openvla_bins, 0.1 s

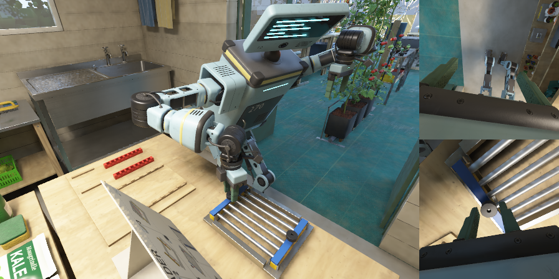R 70 180 733, 3 86 51, 41 46 -79, 38. L 547 -208 954, 2 86 52, -81 32 -50, 110. Base. Camera 597, -2 -86 -51

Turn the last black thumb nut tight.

128 128 128 127 90 106 88 128 128 128 128 128 128 255 128 128 128
